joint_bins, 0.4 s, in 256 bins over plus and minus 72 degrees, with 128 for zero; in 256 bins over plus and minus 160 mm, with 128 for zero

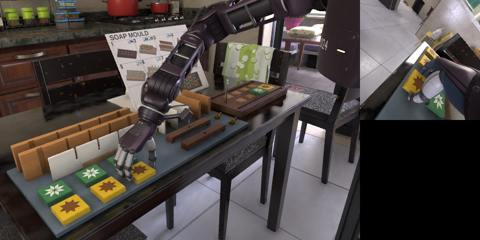R joints 67 43 -104 101 48 -31 28, 469 -71 786, 0 0 -100, 65 76 0, 54, tips 13 5 105, 17 73 106, 3 72 105, -11 73 102, -22 71 93. Torso joints 672. Base. Camera 349 471 1166, 4 -91 -42, -100 -4 -1

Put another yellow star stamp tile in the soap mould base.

128 128 128 128 128 128 128 114 128 129 128 128 126 128 128 125 128 128 124 128 128 125 128 128 128 128 128
